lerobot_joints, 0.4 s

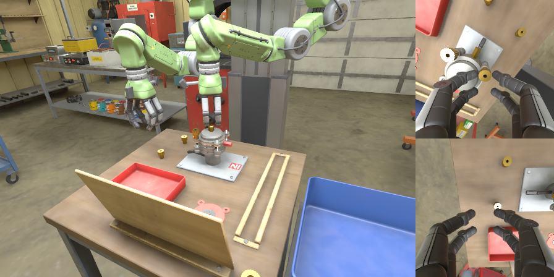R joints 3 -14 48 84 105 165 12, 452 -216 946, 0 0 -100, 0 100 0, 32, tips 18 -24 146, 18 24 147, -18 24 146, -18 -24 146. L joints -36 -36 88 55 129 135 -165, 368 -15 955, 0 0 -100, -87 -48 0, 25, tips 19 20 146, 18 -20 146, -18 -20 146, -18 20 146. Torso joints 781. Base. Camera 975 296 1251, -78 -42 -47, -45 89 -5
{"right_j1.pos": 2.8, "right_j2.pos": -13.8, "right_j3.pos": 48.1, "right_j4.pos": 84.0, "right_j5.pos": 105.3, "right_j6.pos": 164.5, "right_j7.pos": 12.2, "right_grip.pos": 25, "right_thumb_x.pos": 18.1, "right_thumb_y.pos": -23.8, "right_thumb_z.pos": 146.2, "right_index_x.pos": 18.4, "right_index_y.pos": 24.3, "right_index_z.pos": 146.6, "right_middle_x.pos": -18.4, "right_middle_y.pos": 24.1, "right_middle_z.pos": 146.4, "right_ring_x.pos": -18.4, "right_ring_y.pos": -23.8, "right_ring_z.pos": 146.5, "left_j1.pos": -36.4, "left_j2.pos": -36.4, "left_j3.pos": 87.7, "left_j4.pos": 55.3, "left_j5.pos": 129.4, "left_j6.pos": 135.5, "left_j7.pos": -165.3, "left_grip.pos": 20, "left_thumb_x.pos": 18.6, "left_thumb_y.pos": 20.4, "left_thumb_z.pos": 146.1, "left_index_x.pos": 18.4, "left_index_y.pos": -20.2, "left_index_z.pos": 146.3, "left_middle_x.pos": -18.4, "left_middle_y.pos": -20.1, "left_middle_z.pos": 146.2, "left_ring_x.pos": -18.4, "left_ring_y.pos": 19.8, "left_ring_z.pos": 146.4, "t1.pos": 781.2, "forward.pos": 0.0, "left.pos": 0.0, "turn_left.pos": 0.0}

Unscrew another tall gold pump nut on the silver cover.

{"right_j1.pos": 2.8, "right_j2.pos": -13.0, "right_j3.pos": 46.3, "right_j4.pos": 85.1, "right_j5.pos": 105.2, "right_j6.pos": 164.6, "right_j7.pos": 12.1, "right_grip.pos": 26, "right_thumb_x.pos": 18.1, "right_thumb_y.pos": -23.8, "right_thumb_z.pos": 146.2, "right_index_x.pos": 18.4, "right_index_y.pos": 25.0, "right_index_z.pos": 146.3, "right_middle_x.pos": -18.4, "right_middle_y.pos": 24.2, "right_middle_z.pos": 146.4, "right_ring_x.pos": -18.4, "right_ring_y.pos": -24.0, "right_ring_z.pos": 146.5, "left_j1.pos": -36.0, "left_j2.pos": -37.0, "left_j3.pos": 89.7, "left_j4.pos": 52.5, "left_j5.pos": 130.9, "left_j6.pos": 133.2, "left_j7.pos": -172.6, "left_grip.pos": 20, "left_thumb_x.pos": 18.6, "left_thumb_y.pos": 20.7, "left_thumb_z.pos": 145.7, "left_index_x.pos": 18.4, "left_index_y.pos": -20.8, "left_index_z.pos": 145.9, "left_middle_x.pos": -18.4, "left_middle_y.pos": -19.7, "left_middle_z.pos": 146.3, "left_ring_x.pos": -18.4, "left_ring_y.pos": 19.7, "left_ring_z.pos": 146.5, "t1.pos": 783.7, "forward.pos": 0.0, "left.pos": 0.0, "turn_left.pos": 0.0}
